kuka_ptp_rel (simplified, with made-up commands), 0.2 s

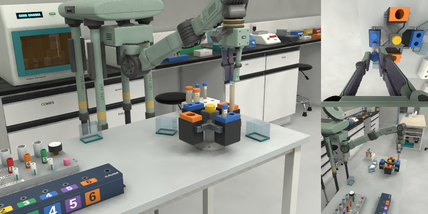R joints -19 116 88 38 74 111 67, 862 -31 1060, 0 0 -100, -100 0 0, 18. Torso joints 590. Base. Camera 1645 -842 1302, -79 54 -29, 57 82 -4

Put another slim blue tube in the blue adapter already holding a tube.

PTP_REL {A1 -0.71, A2 -0.77, A3 0.08, A4 1.65, A5 -0.02, A6 -0.60, A7 -0.77}
GRIP(8.1)
